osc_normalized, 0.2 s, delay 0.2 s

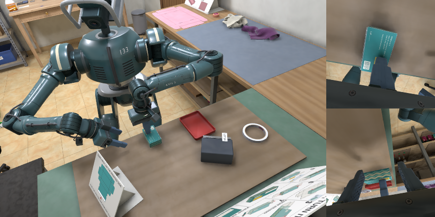R 410 -18 52, -15 65 -75, -98 -22 0, 66. L 397 92 50, 0 0 -100, 22 -98 0, 0. Base. Camera 1005 97 693, -74 9 -66, 20 98 -9

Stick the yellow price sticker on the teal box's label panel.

[0.000, 0.000, 0.000, 0.000, 0.000, 0.000, -0.20, 0.001, 0.000, 0.025, 0.000, 0.000, 0.000, 1.00, 0.000, 0.000, 0.000]
